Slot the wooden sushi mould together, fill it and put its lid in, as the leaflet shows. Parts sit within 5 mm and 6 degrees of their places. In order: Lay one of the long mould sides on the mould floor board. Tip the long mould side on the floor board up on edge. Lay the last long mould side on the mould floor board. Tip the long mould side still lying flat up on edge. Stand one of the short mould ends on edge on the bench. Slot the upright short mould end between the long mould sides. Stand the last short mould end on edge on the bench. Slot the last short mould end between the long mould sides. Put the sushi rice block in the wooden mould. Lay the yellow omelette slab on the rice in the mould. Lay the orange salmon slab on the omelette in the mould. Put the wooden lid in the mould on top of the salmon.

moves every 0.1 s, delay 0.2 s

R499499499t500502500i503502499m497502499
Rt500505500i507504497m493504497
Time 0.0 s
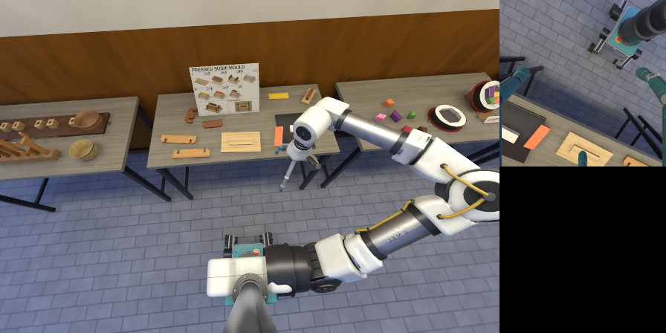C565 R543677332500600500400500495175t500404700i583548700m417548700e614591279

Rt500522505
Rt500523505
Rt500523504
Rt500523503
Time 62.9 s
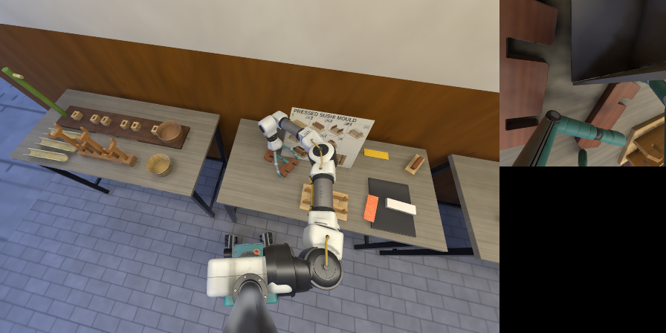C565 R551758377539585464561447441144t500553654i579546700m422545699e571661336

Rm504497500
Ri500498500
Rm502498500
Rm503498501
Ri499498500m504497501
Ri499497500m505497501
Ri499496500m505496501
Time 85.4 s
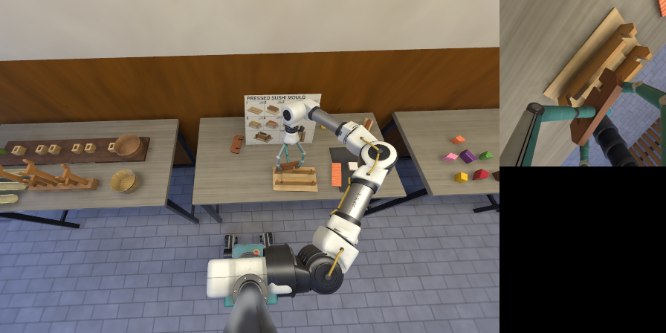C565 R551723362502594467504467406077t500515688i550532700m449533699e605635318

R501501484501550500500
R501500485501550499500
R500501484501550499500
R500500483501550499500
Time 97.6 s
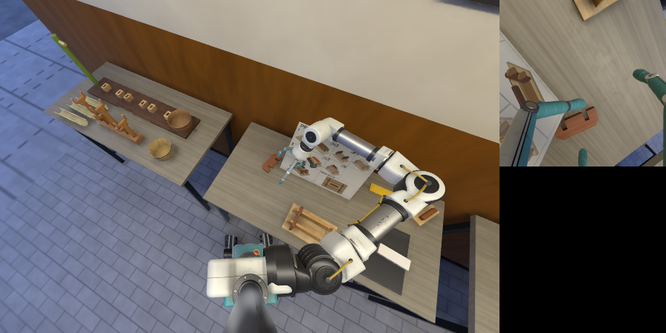C565 R550720351479597492402480504111t500498698i580546700m421546700e628637296

R497436500500497500500
R493436505500486501500
R488447512501474501500e482480517
R484467519501462501500e474484528
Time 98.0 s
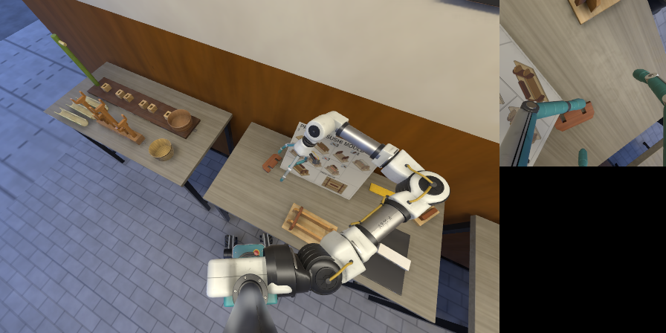C565 R550706352479597492402479502111t500498698i580546700m421546700e627632295

R481483523501456502500
R479493523501452502500
R479498523500451503500
R479498523500451503500
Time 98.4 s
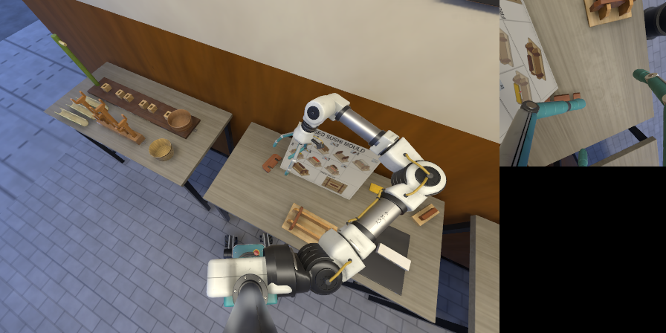C565 R546695357482597485409478464111t500498698i580546700m421546700e618628305

R479499523500451503500
R478499523500451503500e458499533
R478499523500451503500
R478499523499451502500
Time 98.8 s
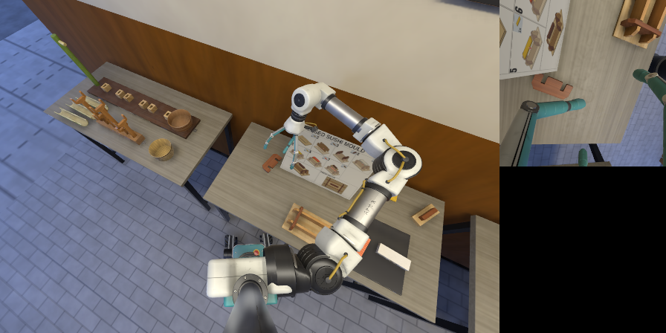C565 R540695364490597476442475423111t500498698i580546700m421546700e605628316

R478499523499451502500
R478499522499451502500
R478499522498451502500
R478499521498451501500
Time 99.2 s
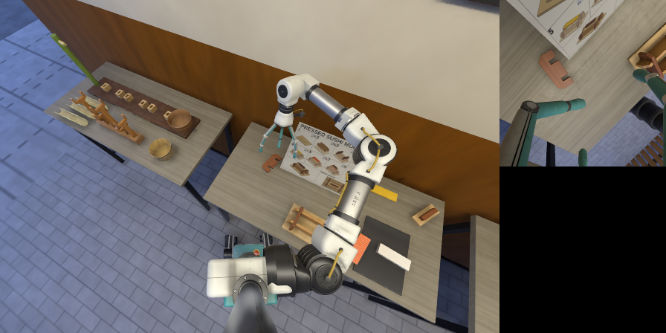C565 R534695372501596472490472404111t500498698i580546700m421546700e591628325

R478500521498451501500
R478506521498451501500
R480516519498453500500
R485539514499465500500
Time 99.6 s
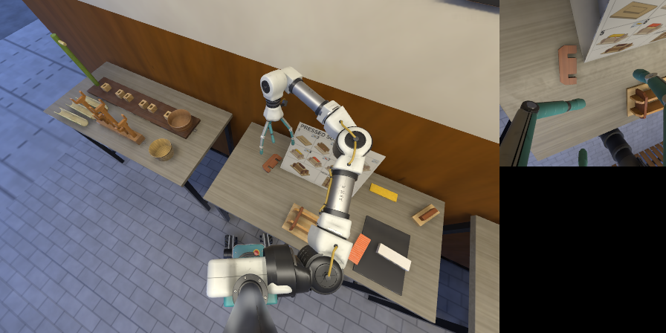C565 R529695379514595474541470414111t500498698i580546700m421546700e576628331

R491562508499479500500e486527511
R496578503500491500500
R499585500
R499584499
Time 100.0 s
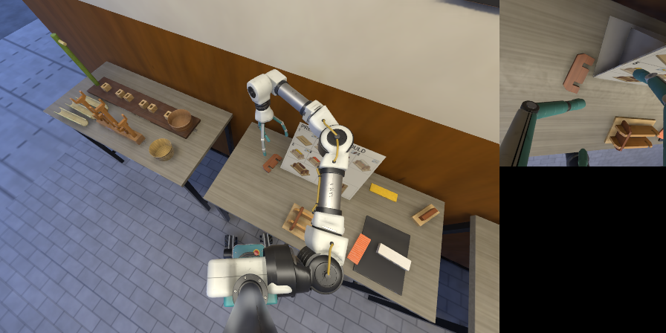C565 R525708384523595478569469435111t500498698i580546700m421546700e570635335

R499580498
R499565498
R499549498
R499528499
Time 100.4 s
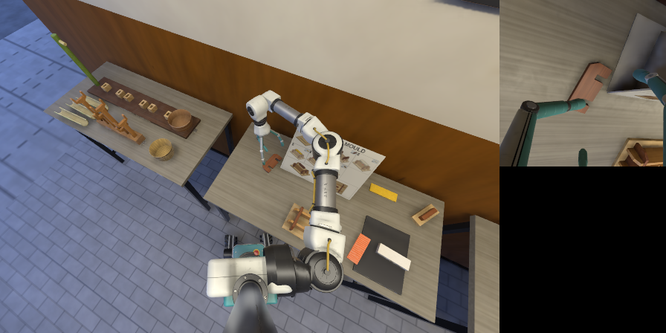C565 R525735384523595479570468436111t500498698i580546700m421546700e569648336

hold
R499504499
hold
hold
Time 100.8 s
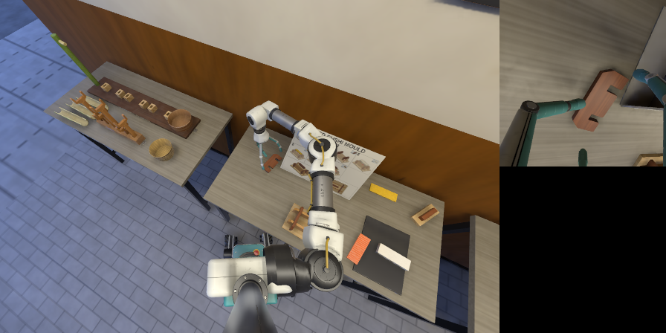C565 R525745384523595479570469436111t500498698i580546700m421546700e568652337

hold
Rt500520491
hold
Rt500520490
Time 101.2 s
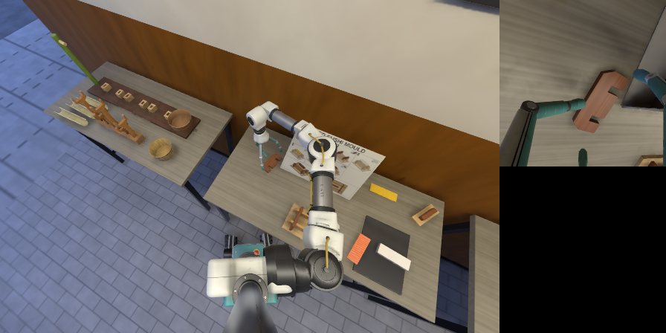C565 R525745384523595479570469436112t500503696i580546700m421546700e568652337

Rt500518488
Rt500518488
Rt500517487
Rt500516486
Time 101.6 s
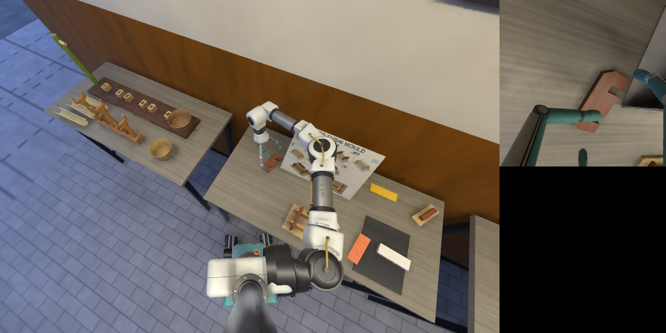C565 R525745384523595479570469436131t500531680i580546700m421546700e568652337

Rt500514486
Rt500510488
Rt500506490
Rt500503492
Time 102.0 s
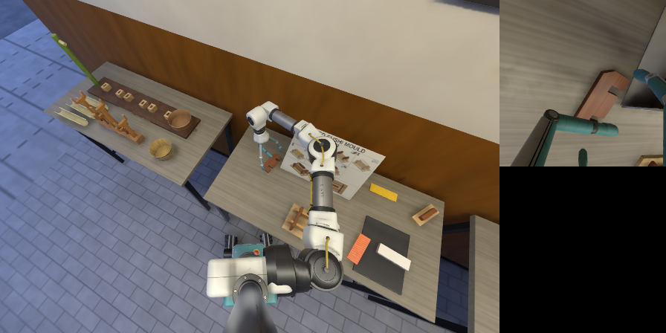C565 R525745384523595479570469436143t500550663i580546700m421546700e568652337

hold
hold
hold
R501509498
R503520498
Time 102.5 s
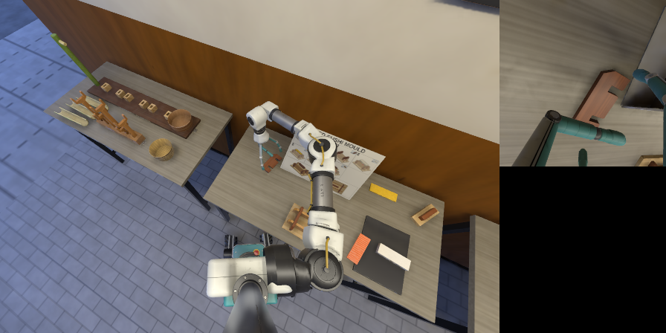C565 R525745384523595479570469436145t500553655i580546700m421546700e568652337

R504528498
R503527498
R501519498
hold
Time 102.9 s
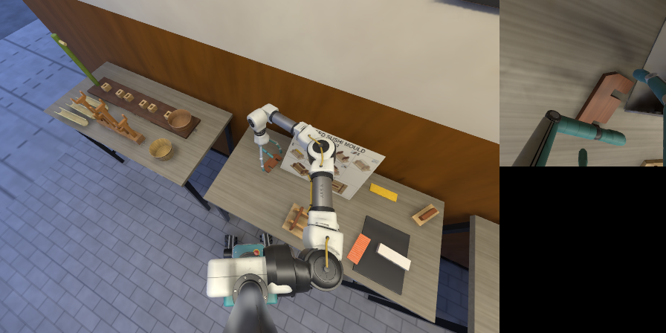C565 R526751384523595479570469436145t500553655i580546700m421546700e568656337

hold
R499500499
hold
hold
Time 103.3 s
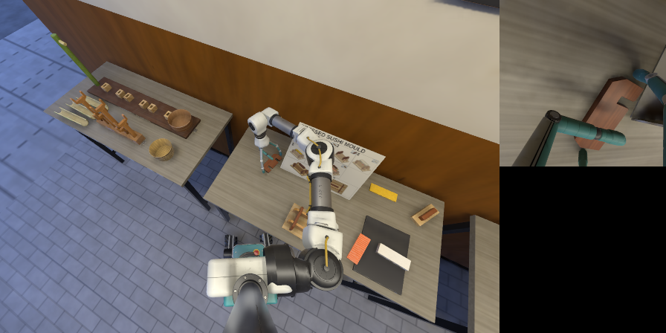C565 R526755384523595479570469436145t500553655i580546700m421546700e568658337

Ri496498499m503498499
hold
Ri496498500m504497500
Ri494497500m506496500
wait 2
Ri496498500m504498500
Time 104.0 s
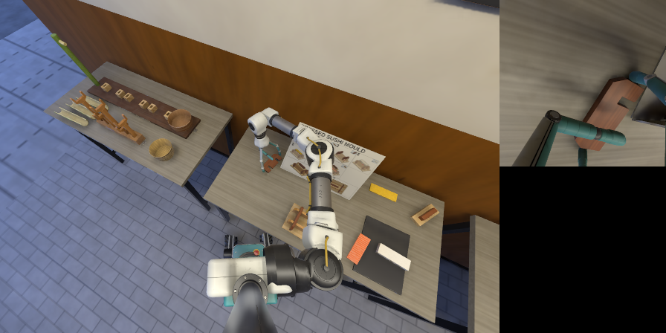C565 R526755384523595479570469436133t500553655i572541699m428541699e568658337

Ri495497500m506497500
Ri494497501m507497501
Ri493497501m508497501
Ri492498502m509498502
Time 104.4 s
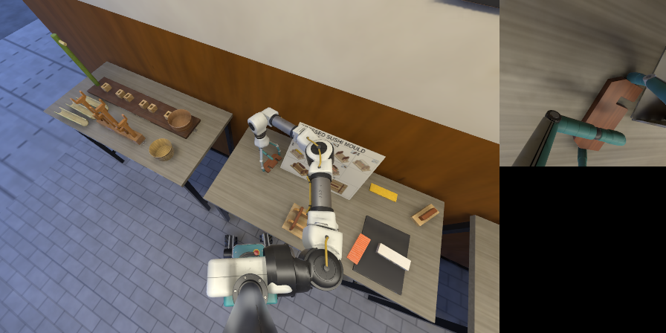C565 R526755384523595479570469436131t500553655i571540699m430540699e568658337

Ri491499503m509499503
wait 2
R499492496505499505500
R498484493510499510500
R497476487518500519500
R496471482525500527500
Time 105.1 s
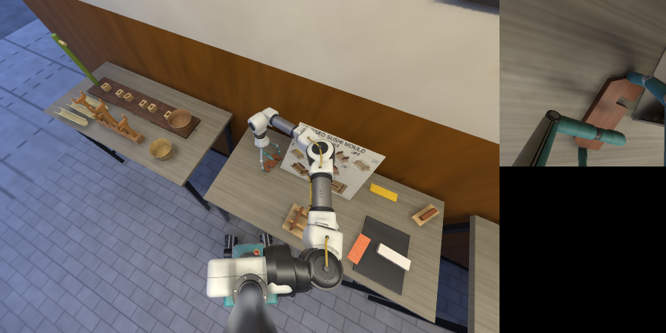C565 R526754383519597483572474435131t500553655i571540700m430540700e573656335

R495471478529500533500e602487452
R493472476532500536500
R492476474533500537500
R492480473533500538500
